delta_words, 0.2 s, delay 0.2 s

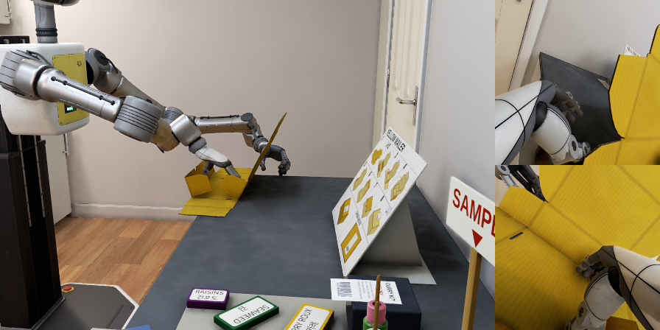R -95 497 1575, 2 100 -1, 98 -2 -20, 94, tips 10 -4 134, 25 106 136, 6 106 135, -11 107 131. L 88 477 1752, -18 45 -87, -98 0 20, 45, tips 14 -20 134, 25 -82 136, 6 -81 135, -11 -82 131. Base. Camera 1275, 0 26 97, 100 1 0

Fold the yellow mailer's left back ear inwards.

R left 1 down 6 near 1 tipleft 1t500501500i500500500m501500501r500500500 L left 42 up 14 away 6 tipnear 1 close 1t500500500i500500499m500500500r500500500 B500500500
